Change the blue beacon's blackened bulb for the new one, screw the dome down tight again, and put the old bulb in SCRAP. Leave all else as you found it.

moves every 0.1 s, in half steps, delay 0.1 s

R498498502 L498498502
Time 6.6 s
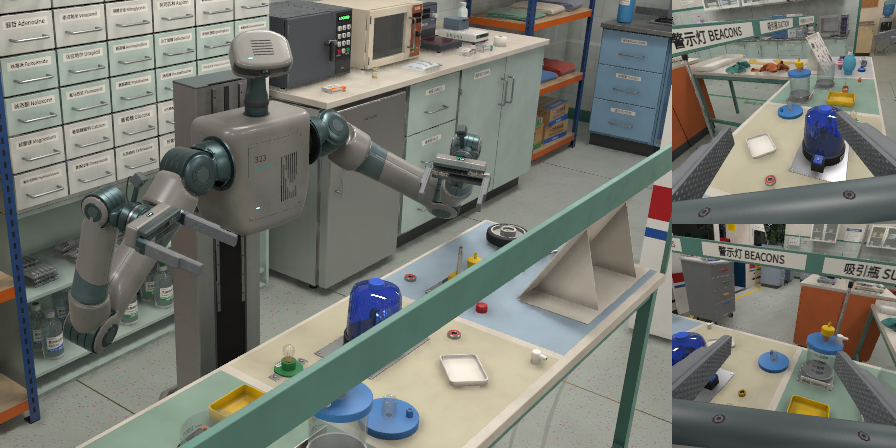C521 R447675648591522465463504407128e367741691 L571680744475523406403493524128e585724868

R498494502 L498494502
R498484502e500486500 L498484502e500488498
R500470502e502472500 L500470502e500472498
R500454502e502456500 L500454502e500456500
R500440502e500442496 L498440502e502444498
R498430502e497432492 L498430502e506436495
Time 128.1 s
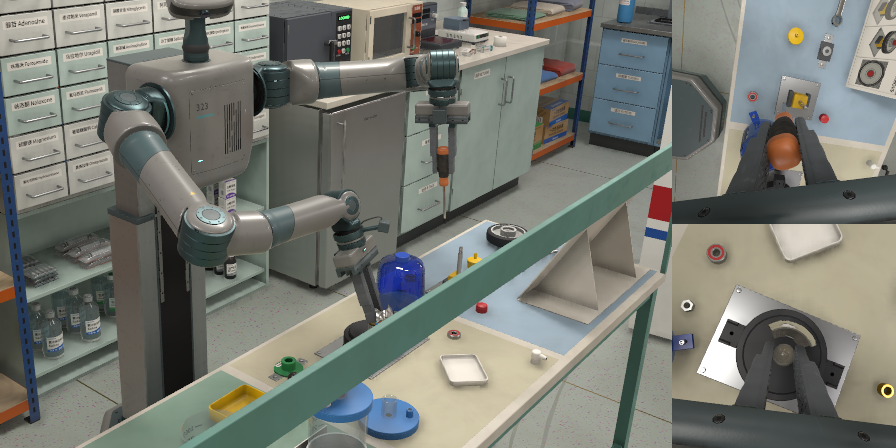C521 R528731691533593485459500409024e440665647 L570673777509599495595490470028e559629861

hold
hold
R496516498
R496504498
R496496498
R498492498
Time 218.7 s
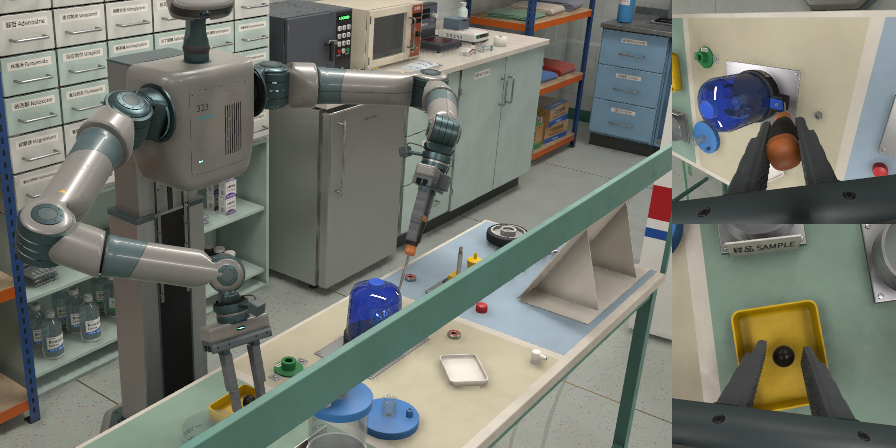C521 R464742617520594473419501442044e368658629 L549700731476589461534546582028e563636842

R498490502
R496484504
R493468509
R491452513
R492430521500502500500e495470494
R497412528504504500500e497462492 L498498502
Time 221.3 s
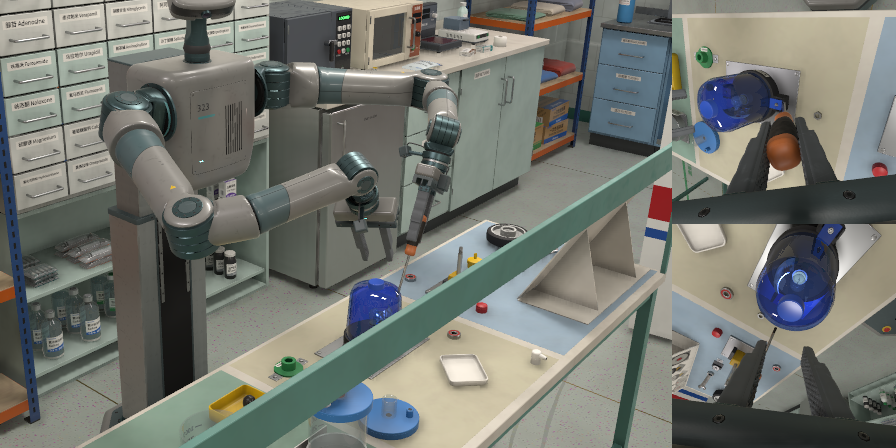C521 R530696701522586547404510528044e436657643 L549701731476589461534546582028e563636843

R569482590531522513500
R548486564523514510500
R527490536514508505500
hold
hold
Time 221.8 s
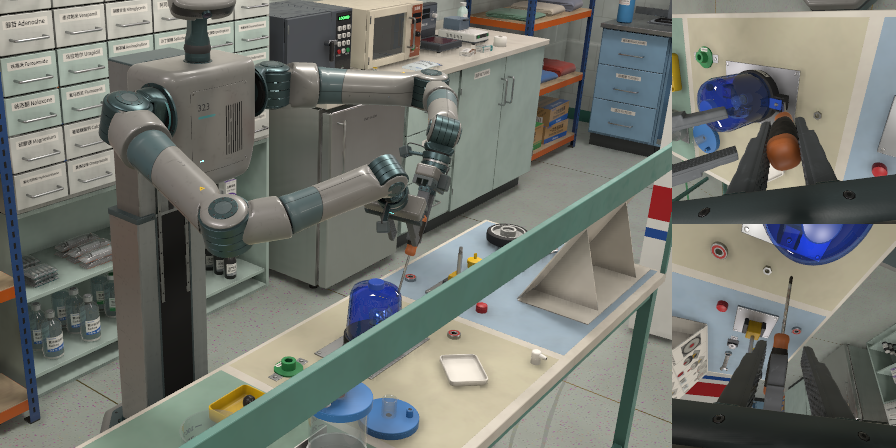C521 R544693718522577561409493541044e449661653 L550701731476589460534546582028e563636843

hold
hold
hold
R496498500
R494498499
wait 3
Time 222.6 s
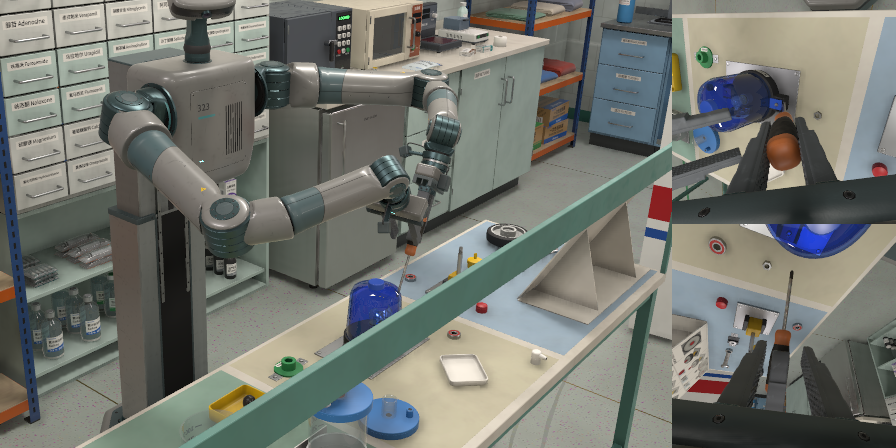C521 R544693719522576562409493542044e449661653 L550701731476589460534546582028e563636843

hold
R501508508
R504520518500502500500
R511536531498502500500
R514550543
R517554549
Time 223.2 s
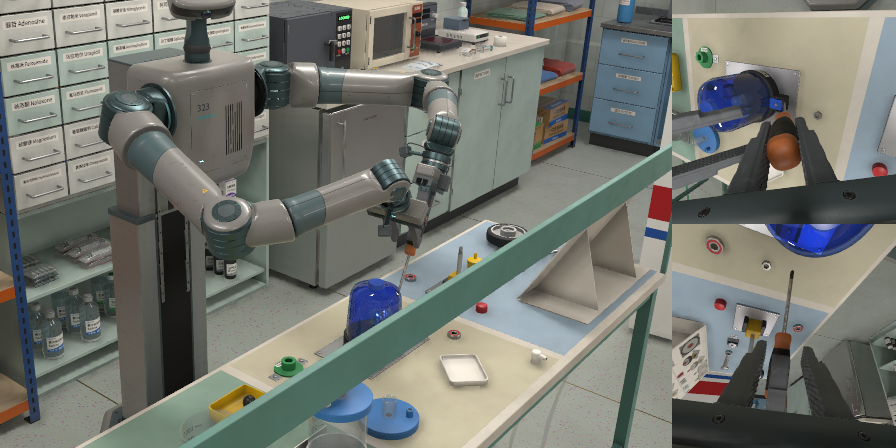C521 R545697722522576561410493542044e450662654 L549701731476589460534546582028e563636843

R514554545
R511542535
R506530526
R501514514
R499506508
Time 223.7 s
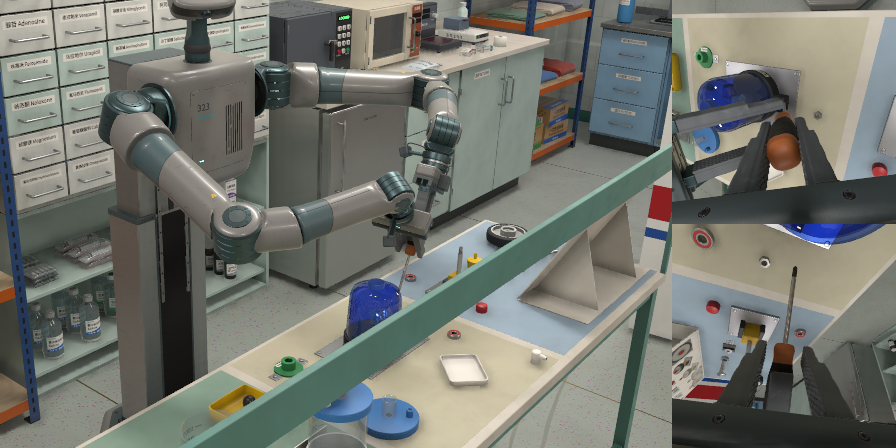C521 R548706729522576561410493542044e453667659 L550701731476589460534546582028e563636843

hold
hold
hold
R498498500500500500460
R498498500500500500460
R498498500500500500460
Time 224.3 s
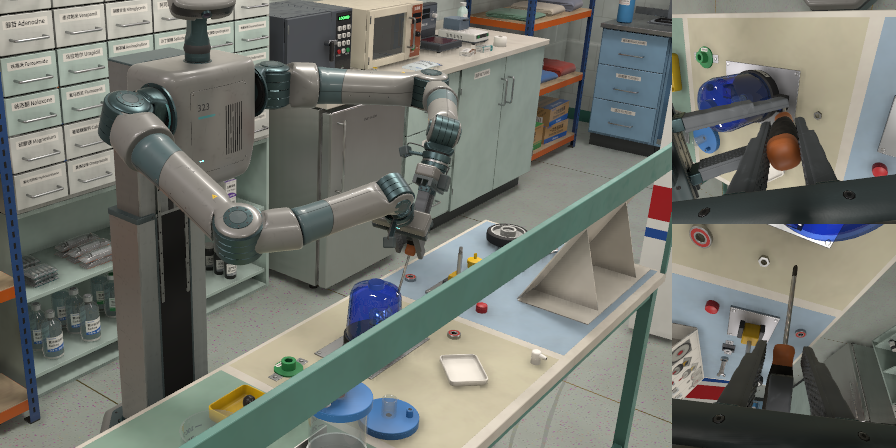C521 R548707730523576561410493542029e454668660 L549701731476589460534546582028e563636843

R496496498500500500490
R496496498500500500490
R496496498500500500490
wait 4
L498498500500500500523
hold
hold
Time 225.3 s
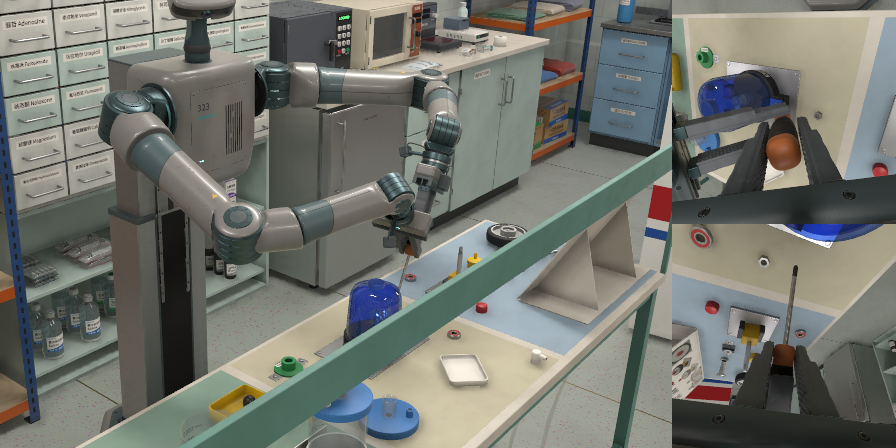C521 R548707730522576561410493542026e454668660 L550700731476589460534546582049e563636843

R498498500
L496494502
L498486504
L503470512
L510452519
L515432529
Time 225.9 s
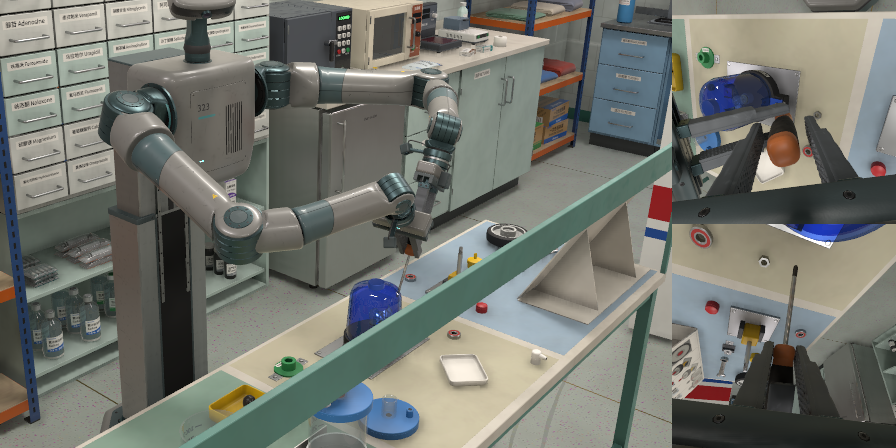C521 R549707730522576561410493542026e454668660 L550698732476588460534546582051e563635843

L520416538
R494492499 L527410550500498500500
R491482493 L536414561500494500500e487466551
R484460483498500500500 L542432568502490500500e483474560
R476436474494500503500 L547450572500486500500e481482560
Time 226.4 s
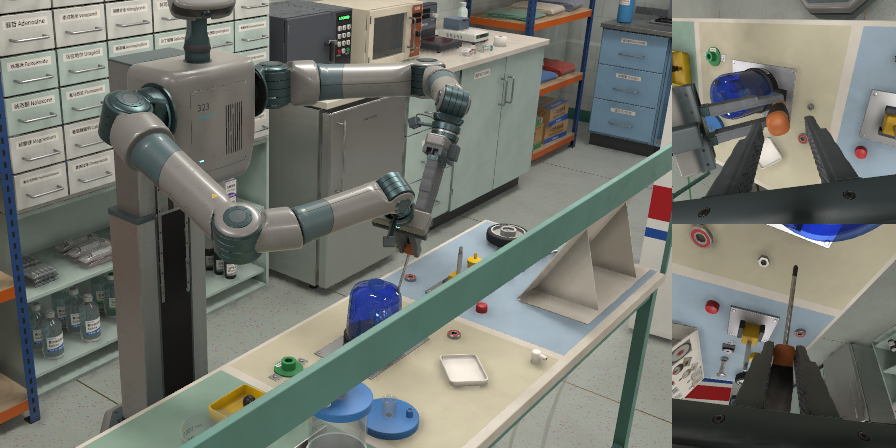C521 R548706729522576561410493542026e454668660 L556683740476588460533546582051e562630851

R466410463492502503500 L544470566502486500500e483488552
R460390454490502505500 L535484553500488500500
R452384442490502505500 L523494536500490500500
R443392431487500507500
R432410420485500509500
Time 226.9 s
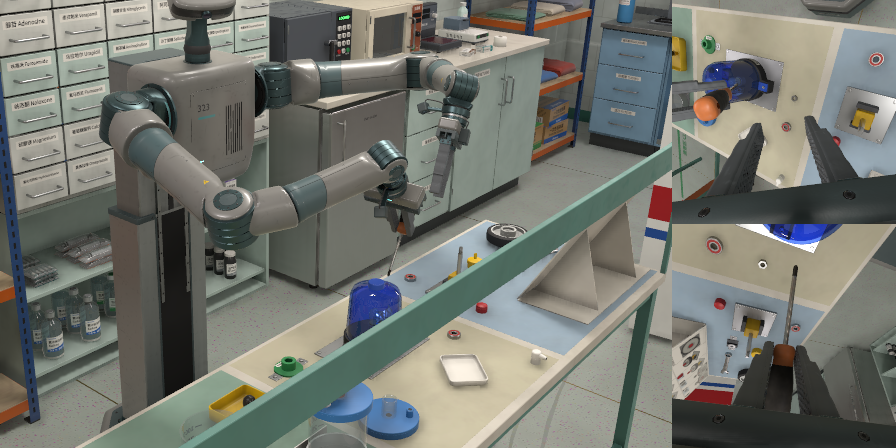C521 R542688721521580556410493544026e451657653 L564678751480588458526546585051e558627862

R421434407483502510500
R412458396481502512500
R407480386479502512500
R403494380477502512500
R402502378477502512500
